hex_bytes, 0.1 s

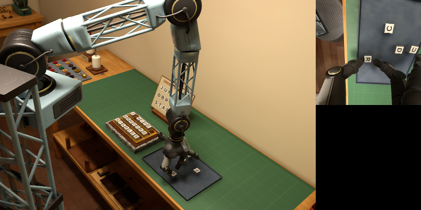R 126 1032 1036, 2 100 3, 73 -4 68, 28, tips 0 -27 176, 30 125 157, 0 24 178, -30 124 158. Camera 1094, 3 56 83, 100 -5 0

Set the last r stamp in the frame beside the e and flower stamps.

7FF800800800800800D1B800800800800800800800800800800800800
